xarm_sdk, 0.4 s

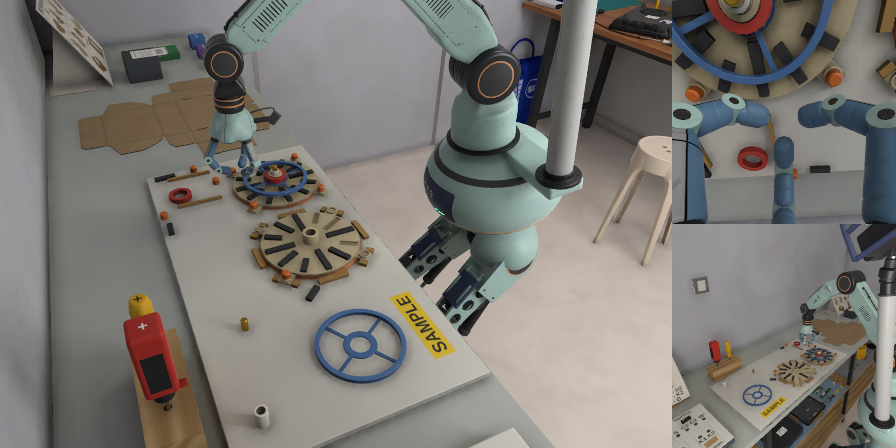R 505 -55 84, 0 0 -100, 50 87 1, 27, tips 0 -22 132, 18 10 132, -18 11 132. Base. Camera 613 942 678, -25 -76 -60, -95 32 0
arm.set_servo_cartesian([505.3, -54.6, 84.3, 179.7, 0.1, 150.2])
arm.set_gripper_position(161)
arm.move_thumb(0.0, -21.8, 132.2)
arm.move_index(18.5, 10.5, 132.0)
arm.move_middle(-18.5, 10.7, 132.2)
base.move(0.0, 0.0, 0.0)

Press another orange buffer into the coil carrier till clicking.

arm.set_servo_cartesian([504.7, -54.3, 84.6, 179.7, 0.1, 150.2])
arm.set_gripper_position(160)
arm.move_thumb(0.0, -21.1, 131.7)
arm.move_index(17.9, 10.1, 131.6)
arm.move_middle(-18.3, 10.3, 132.1)
base.move(5.1, -52.3, -0.1)
